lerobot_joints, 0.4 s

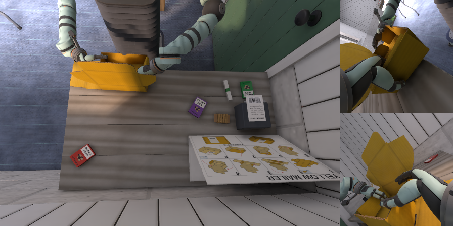R joints 7 10 -5 95 118 -51 4, 466 -82 833, 3 100 1, 99 -3 14, 63, tips 20 4 105, 18 78 106, 4 80 105. L joints 46 36 -37 92 93 -76 -37, 516 89 788, 26 -2 -97, 7 100 0, 23, tips 13 -24 104, 17 -60 105, 3 -60 105. Torso joints 212. Base. Camera 813 144 1500, -20 7 -98, 1 100 7
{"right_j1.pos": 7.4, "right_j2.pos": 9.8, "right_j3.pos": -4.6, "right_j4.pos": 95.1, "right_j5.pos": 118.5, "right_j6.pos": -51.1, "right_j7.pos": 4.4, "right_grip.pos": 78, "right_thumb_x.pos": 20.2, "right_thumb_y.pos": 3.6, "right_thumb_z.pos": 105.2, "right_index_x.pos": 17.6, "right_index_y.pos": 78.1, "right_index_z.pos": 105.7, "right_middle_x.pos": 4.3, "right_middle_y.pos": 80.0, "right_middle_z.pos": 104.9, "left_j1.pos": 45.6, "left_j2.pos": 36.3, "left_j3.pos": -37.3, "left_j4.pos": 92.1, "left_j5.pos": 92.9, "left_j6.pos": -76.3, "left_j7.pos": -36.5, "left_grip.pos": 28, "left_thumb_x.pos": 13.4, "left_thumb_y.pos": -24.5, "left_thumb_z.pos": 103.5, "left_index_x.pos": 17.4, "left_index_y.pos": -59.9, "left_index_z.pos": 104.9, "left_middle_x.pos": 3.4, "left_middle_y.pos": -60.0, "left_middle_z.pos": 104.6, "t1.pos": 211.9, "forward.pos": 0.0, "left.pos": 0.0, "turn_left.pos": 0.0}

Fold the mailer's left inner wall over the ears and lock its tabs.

{"right_j1.pos": 7.4, "right_j2.pos": 9.4, "right_j3.pos": -4.2, "right_j4.pos": 94.2, "right_j5.pos": 119.4, "right_j6.pos": -51.8, "right_j7.pos": 3.3, "right_grip.pos": 80, "right_thumb_x.pos": 13.3, "right_thumb_y.pos": 2.1, "right_thumb_z.pos": 105.1, "right_index_x.pos": 17.5, "right_index_y.pos": 78.6, "right_index_z.pos": 105.7, "right_middle_x.pos": 3.3, "right_middle_y.pos": 79.6, "right_middle_z.pos": 104.8, "left_j1.pos": 45.6, "left_j2.pos": 36.8, "left_j3.pos": -37.1, "left_j4.pos": 92.6, "left_j5.pos": 93.3, "left_j6.pos": -76.5, "left_j7.pos": -36.4, "left_grip.pos": 0, "left_thumb_x.pos": 14.2, "left_thumb_y.pos": -40.4, "left_thumb_z.pos": 98.7, "left_index_x.pos": 17.5, "left_index_y.pos": -47.5, "left_index_z.pos": 102.2, "left_middle_x.pos": 3.4, "left_middle_y.pos": -51.4, "left_middle_z.pos": 103.0, "t1.pos": 211.6, "forward.pos": 0.0, "left.pos": 0.0, "turn_left.pos": 0.0}
